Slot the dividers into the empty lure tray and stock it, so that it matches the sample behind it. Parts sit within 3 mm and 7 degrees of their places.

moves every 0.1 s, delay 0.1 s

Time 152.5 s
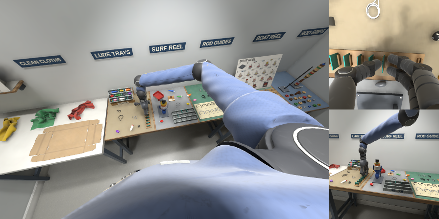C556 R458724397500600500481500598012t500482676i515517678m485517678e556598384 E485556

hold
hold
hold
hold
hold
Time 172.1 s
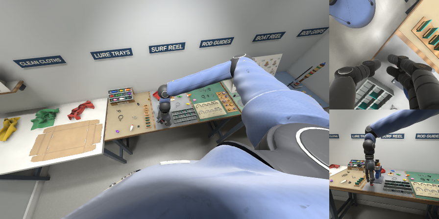C556 R494711362498600503433496574012t500481676i515517678m485517678e594589382 E485556

R441499522499524499500
R447499530499523499500
R453500534499522500500
R462502532499519500500e467503503
R469504526500515500500
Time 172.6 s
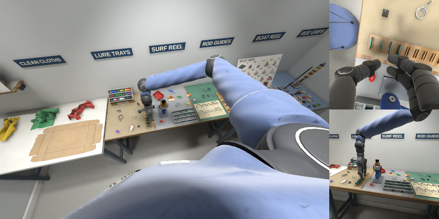C556 R467711378500600500469500595012t500481676i515517678m485517678e568593386 E485556

R479508517501511500500
R488511509501507500500
R495508504
R498503501
R499501500
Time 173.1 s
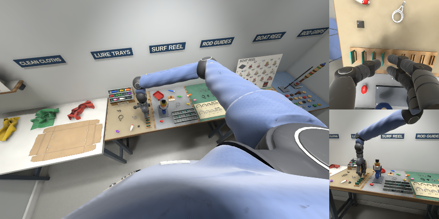C556 R461716383500600500480500598012t500481676i515517678m485517678e561595385 E485556

hold
hold
hold
R500505497
R500511496
R500513497500501500500
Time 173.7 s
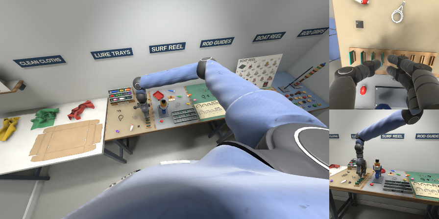C556 R461718383500600500480500598012t500481676i515517678m485517678e561597385 E485556

R500511498
R500509498500500500500
R499506499
R499503499
hold
